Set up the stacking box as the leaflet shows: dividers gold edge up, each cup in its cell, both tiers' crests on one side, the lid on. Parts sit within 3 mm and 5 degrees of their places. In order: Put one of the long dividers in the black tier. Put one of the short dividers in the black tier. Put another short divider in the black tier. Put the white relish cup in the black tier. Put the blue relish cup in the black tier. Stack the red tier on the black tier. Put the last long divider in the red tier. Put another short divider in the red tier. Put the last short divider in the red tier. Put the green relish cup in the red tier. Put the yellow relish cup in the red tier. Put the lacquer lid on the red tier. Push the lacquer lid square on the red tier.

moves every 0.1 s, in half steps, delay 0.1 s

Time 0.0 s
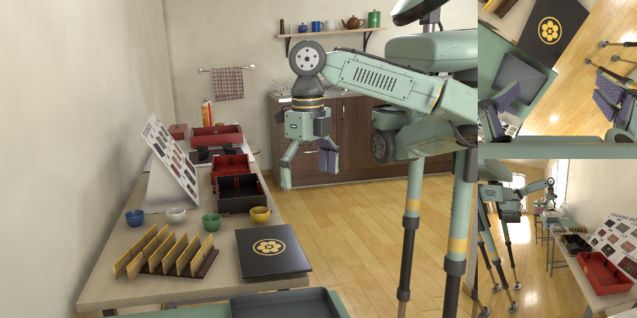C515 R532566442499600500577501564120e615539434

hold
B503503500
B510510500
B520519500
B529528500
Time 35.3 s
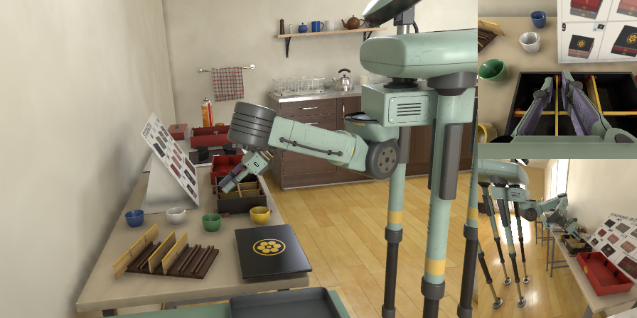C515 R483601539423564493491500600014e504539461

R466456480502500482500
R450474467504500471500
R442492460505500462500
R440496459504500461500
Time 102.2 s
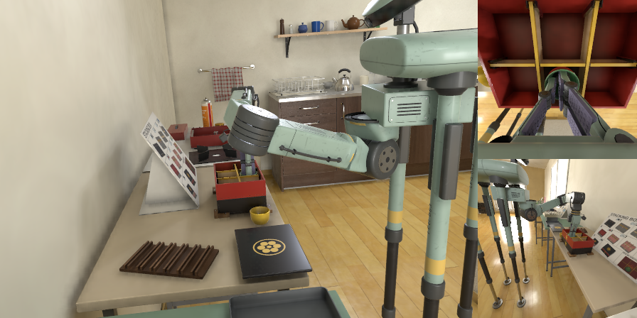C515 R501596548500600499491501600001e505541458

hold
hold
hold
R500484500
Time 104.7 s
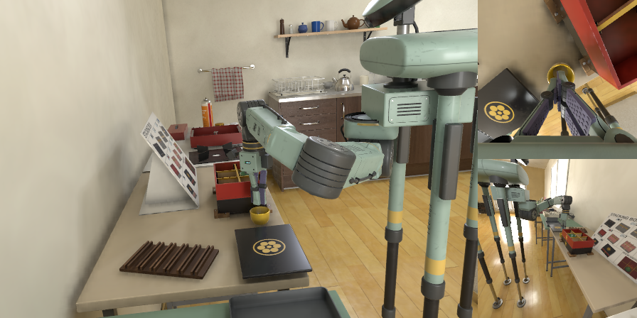C515 R506601505500600500550500587000e535553420

R502524499
R502534499
R500536500
R500530500e498510501
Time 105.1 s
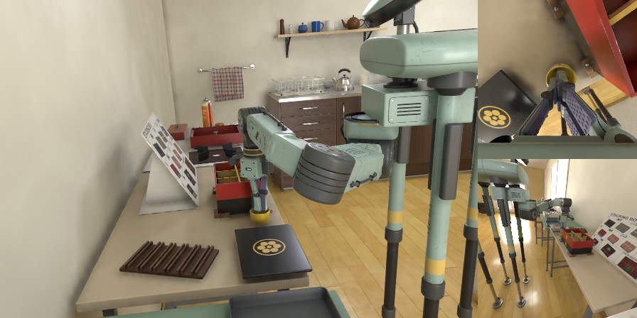C515 R506606505500600500550500587000e535555420

R500522500500500500520e500504500
hold
R500504500
hold
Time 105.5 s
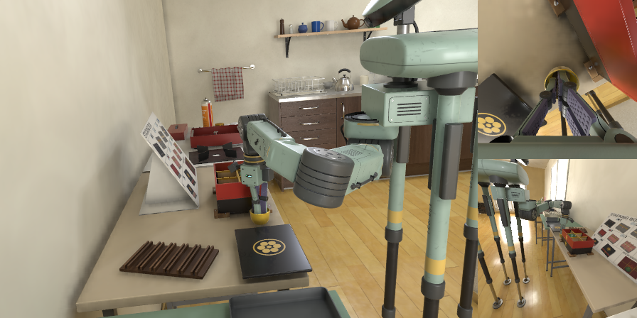C515 R506610505500600500550500587005e534557420

hold
hold
hold
hold
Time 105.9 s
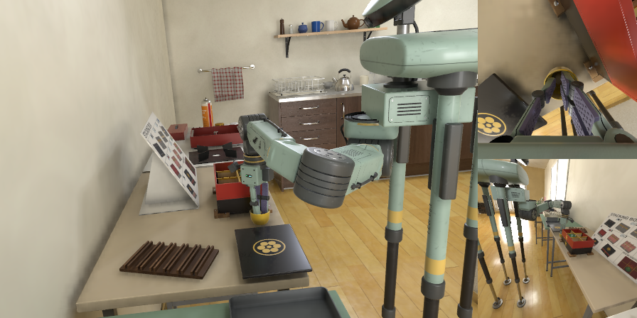C515 R506610505500600500550500587017e534557419

R500486500
R500466500
R500446500
R500432503e501462509
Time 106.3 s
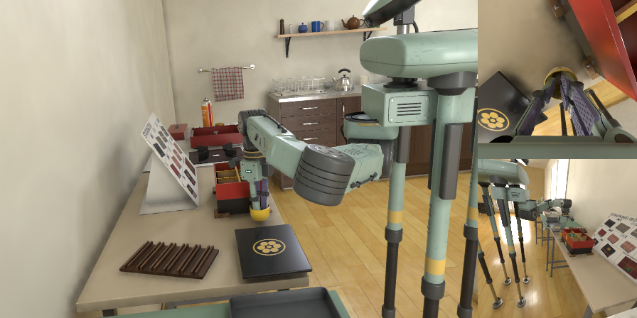C515 R506606505500600500550500587017e535556420

R495420513e491452519
R488414525e477450530
R479420547e460446548
R471434567e447444564
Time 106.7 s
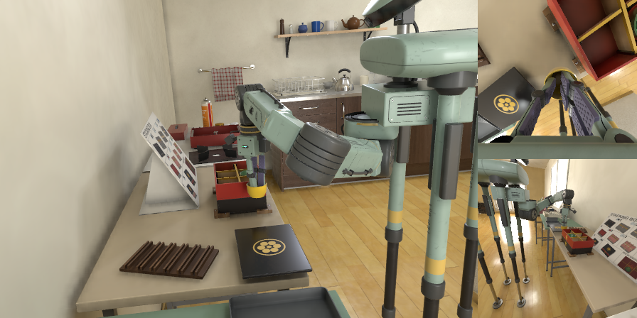C515 R504589508500600500550500587017e533547423

R464450584e437448578
R461466591e436458584
R459482595e439468587
R458492597e443476589
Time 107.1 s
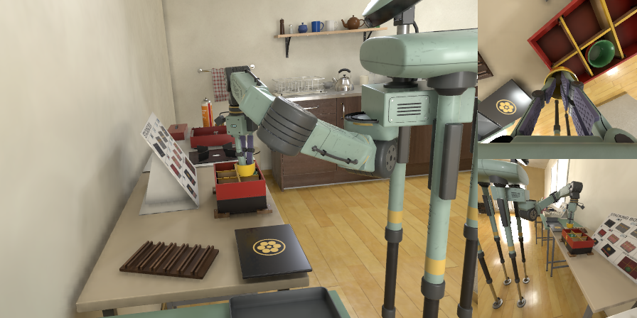C515 R497579526500600500550500587017e521536438

R459498595e447484588
R457500596e441506593
R459502595e441524593
R459506592e452520592
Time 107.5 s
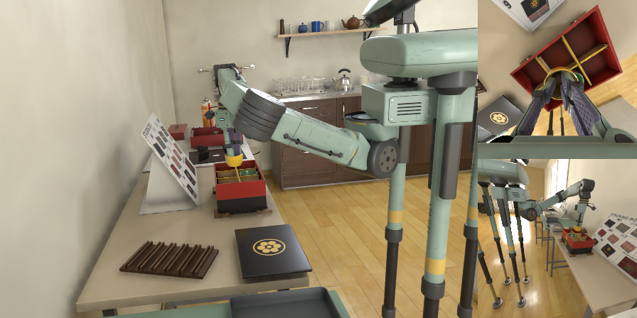C515 R488578547501600499550500587017e508533458

R464510584e466510585
R471514567e478506567
R481520543
R489524520
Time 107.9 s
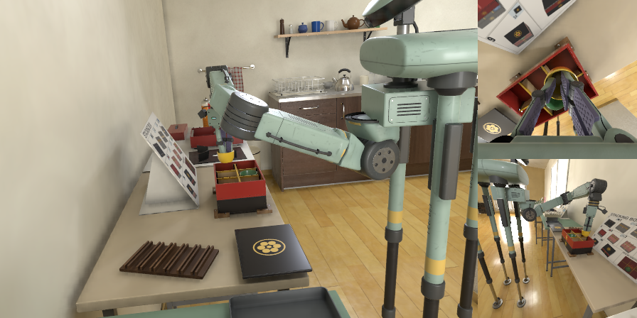C515 R481580563500600499550500587017e500536476

R496518505
hold
hold
hold
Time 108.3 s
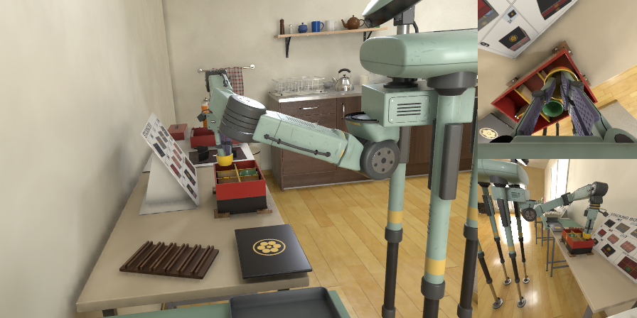C515 R481583565500600500550500587017e499538478

hold
R497504500
R497508500
R497514500
R500518500
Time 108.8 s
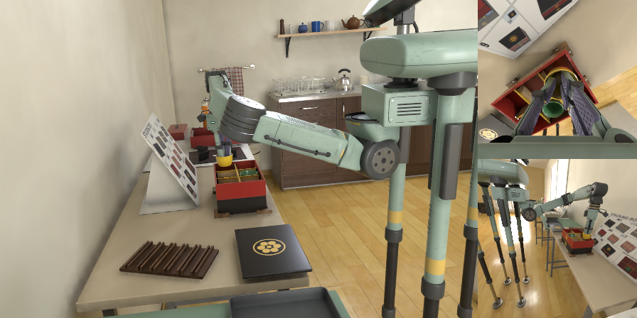C515 R480584564500600500550500587017e499539477

R500522500
R500526500e499504498
R499528498
R499528498
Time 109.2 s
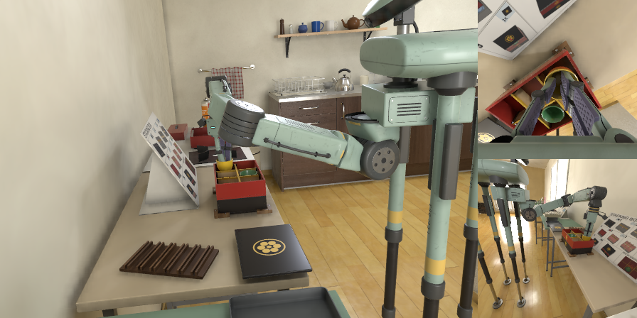C515 R480588564500600500550500587017e498540477

R500526500500500500500
R500524500
R500518500
R500510500
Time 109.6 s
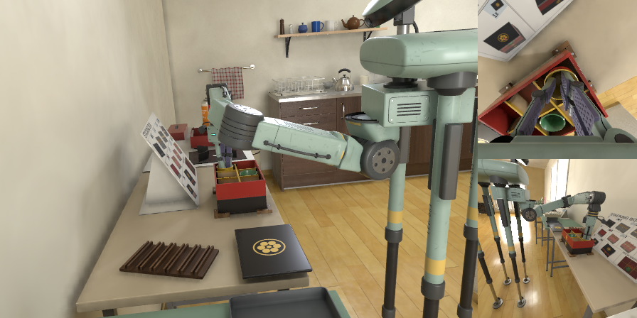C515 R480594564500600500550500587017e498543476

R500504500
hold
R500500500500500500490
R500500500500500500490
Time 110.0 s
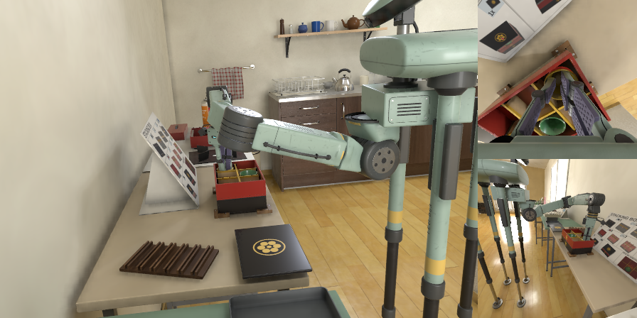C515 R480596564500600500550500587017e497544476

R500502500500500500491
R500502500500500500486
hold
hold
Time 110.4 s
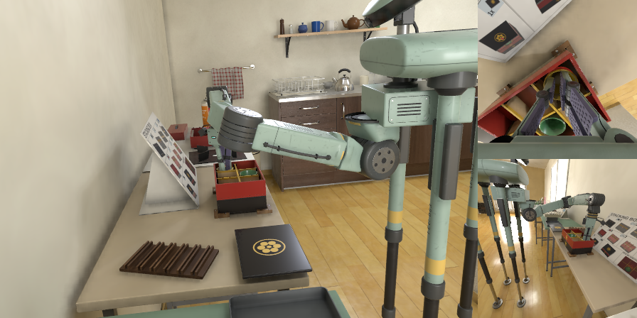C515 R480596564500600500550500587008e497544476

hold
hold
hold
hold
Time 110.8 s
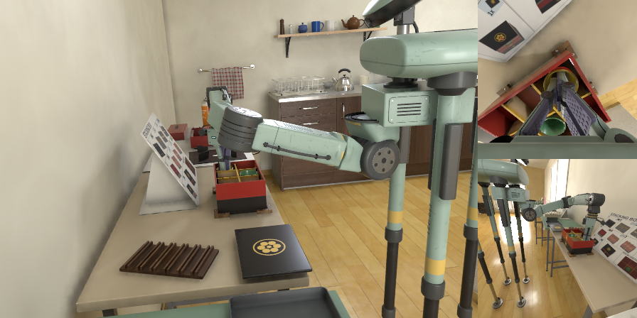C515 R480596564500600500550500587000e497544476

R500482500
R500464500
R502448499e509472506
R500444500500500500524e510468508
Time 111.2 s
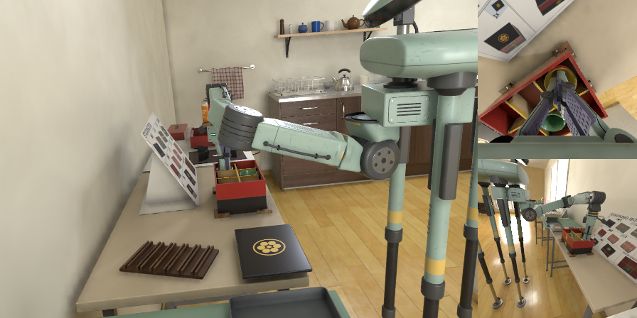C515 R480592564500600500550500587000e498543476

R500450500
R500464500
R501484502
hold
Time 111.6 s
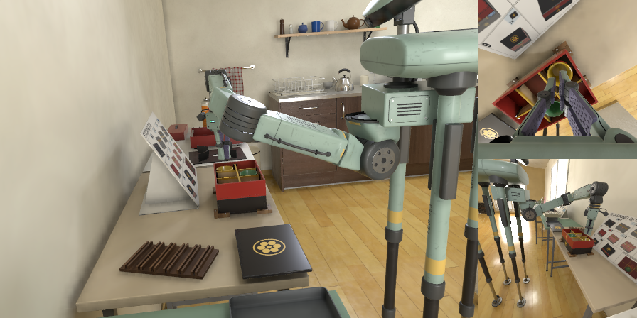C515 R480582564500600500550500587010e499538478

R500500500
hold
hold
hold
B498501498
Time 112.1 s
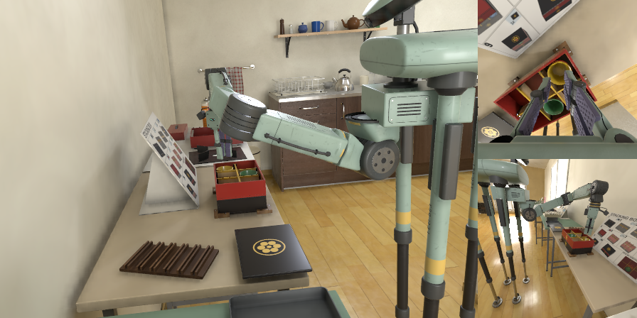C515 R480581564500600500550500587024e499537478

B495504493
B489509485
B483514476
B478519468
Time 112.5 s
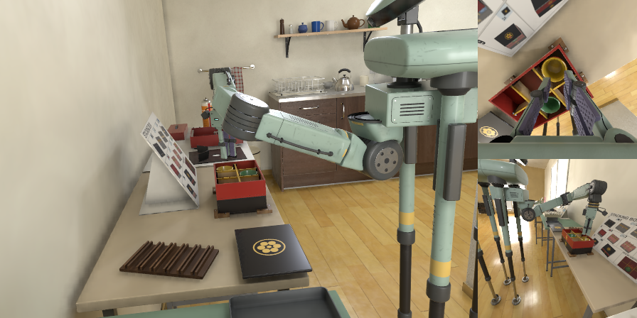C515 R485582566500600500552500585024e501537479

B473524461
B468528454
B463533447
B460536441
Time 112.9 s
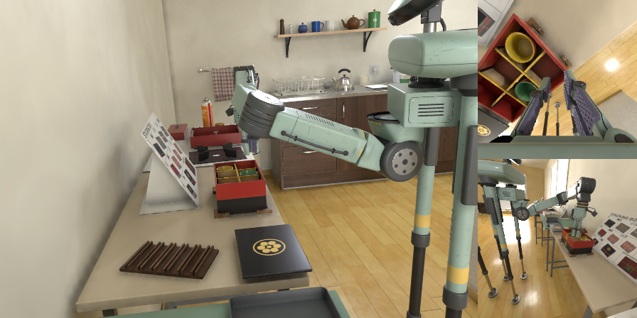C515 R507582573500600500562500578024e511537484

B458539437
B455542433
B452545428
B451545427
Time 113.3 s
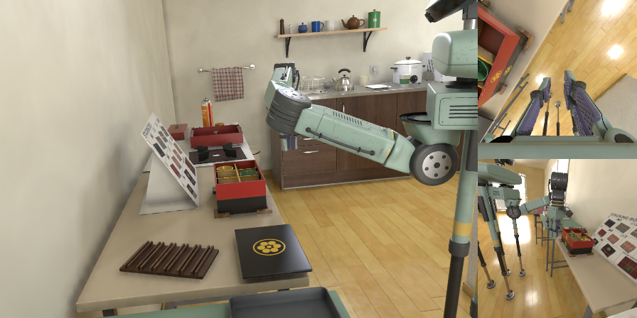C515 R542582578500600500576500565024e528537490

B450547424
B449548423
B450548424
B450547425
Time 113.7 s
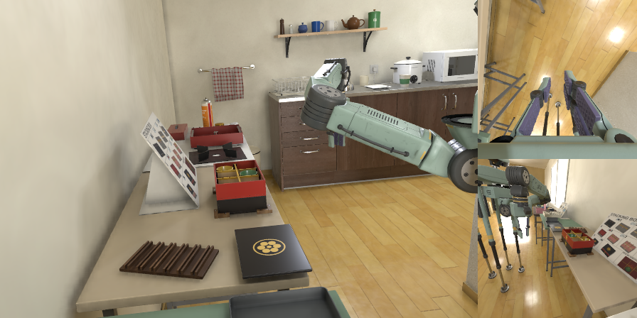C515 R583581575500600500589500546024e550537492

B451545427
B452545428
B454543432
B458539437
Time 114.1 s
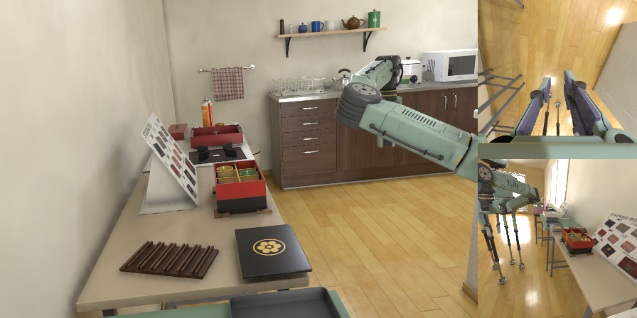C515 R621581564499600500597500526024e571537490

B461535443
B466531449
B470527455
B474523461
